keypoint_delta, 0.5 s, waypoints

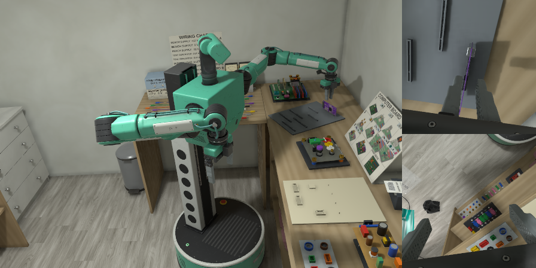R -9 726 962, 0 100 0, 56 0 83, 110. L 684 976 1930, -1 100 0, 94 0 35, 19. Base. Camera 1085, -6 51 86, 99 11 0

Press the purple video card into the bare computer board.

R500500501499499500499499500 L504518485 B500500500
